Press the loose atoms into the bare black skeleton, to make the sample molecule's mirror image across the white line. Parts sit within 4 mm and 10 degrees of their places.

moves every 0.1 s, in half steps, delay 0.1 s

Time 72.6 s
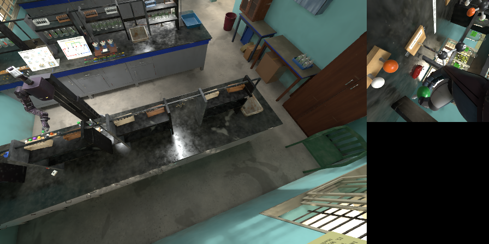C564 R074894411451537421587514453022t513521604i521555606m506557605r492535547l482535543e014878481

hold
R510502503495496506500
R516504506489492515500
R523506508483486524500
R529508509479482530500
R533510511476480532500
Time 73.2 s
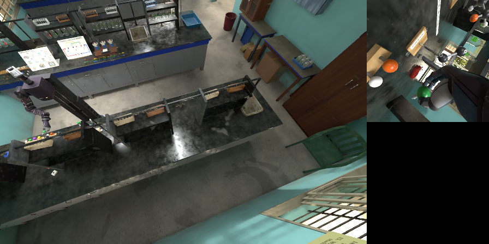C564 R076894411453528417588519456022t513521604i521555606m506557605r492535547l482535543e015879481

R535514511474478536500
R537518510474476539500
R537520510472476540500
R536522509472476540500
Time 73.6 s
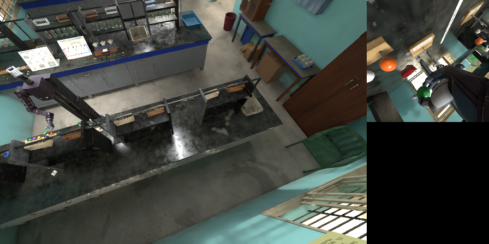C564 R083896413462502408587534465022t513521604i521555606m506557605r492535547l482535543e017880481

R536524509472474540500
R535526507474474539500
R535528504473476537500t503515496m499494498r499501499
R537530503473476537500e515500477
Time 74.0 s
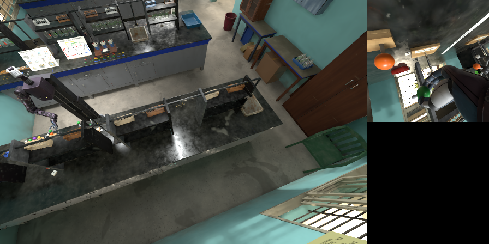C564 R090900415481476405581551471022t513521604i521555606m506557605r492535547l482535543e019880480

R537532503472476540500e516498474
R536534501472476540500
R533534498474476539500
R534534495474476539500
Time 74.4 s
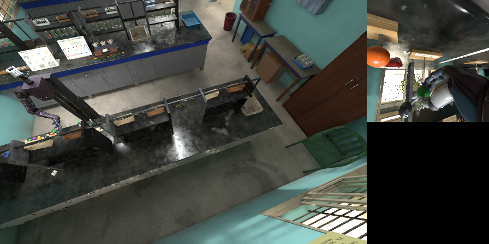C564 R098905415505456410571565472022t514521604i521556606m505556605r491536547l482535543e022880475

R533530494474478536500
R530526491478480531500
R526518488483484524500t500515496
R523508484491492514500
